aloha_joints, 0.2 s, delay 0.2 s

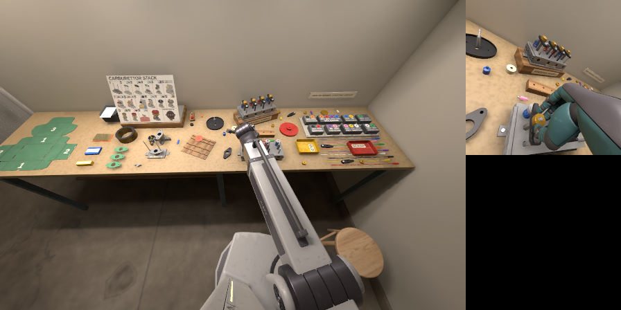R joints -35 86 64 -27 -60 50, 607 316 973, 0 1 -100, 99 -12 0, 16, tips 14 31 121, 24 63 123, 6 62 123, -8 30 75, -17 31 66. Torso joints 709. Base. Camera 22 196 1678, 54 19 -82, 34 -94 0
[-0.608, 1.507, 0.064, -0.466, -1.042, 0.871, 0.17, 0.014, 0.031, 0.121, 0.024, 0.063, 0.123, 0.006, 0.062, 0.123, -0.008, 0.030, 0.075, -0.017, 0.031, 0.066, 0.709, 0.000, 0.000, 0.000]

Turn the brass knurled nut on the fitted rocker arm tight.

[-0.653, 1.509, 0.087, -0.589, -1.219, 1.203, 0.01, 0.019, 0.059, 0.109, 0.021, 0.046, 0.118, 0.005, 0.047, 0.115, -0.008, 0.029, 0.068, -0.016, 0.030, 0.059, 0.709, 0.000, 0.000, 0.000]
